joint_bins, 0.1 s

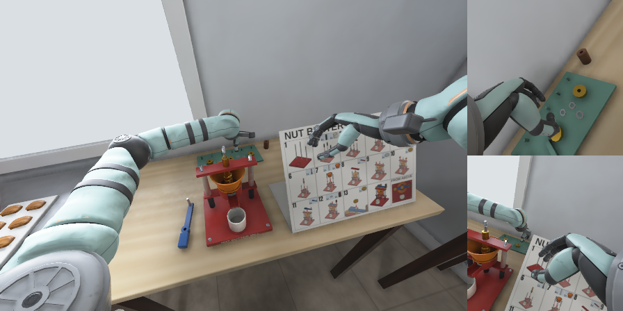R joints 97 57 -56 112 99 -62 78, 490 23 1108, -11 49 -86, 85 49 18, 26, tips 13 20 105, 20 59 105, 6 59 105. L joints 80 64 -66 83 77 -82 94, 664 322 913, 4 0 -100, -90 -44 -3, 16, tips 14 -18 91, 14 -58 91, 5 -37 62. Torso joints 193. Base. Head 28 29. Camera 175 43 1323, 66 41 -63, 46 -88 -9

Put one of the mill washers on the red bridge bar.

128 128 128 128 128 128 128 83 128 128 128 128 128 128 128 128 128 126 125 128 123 127 132 126 49 128 128 128 128 128 128 128 128 128 128 128 128 128 128 128
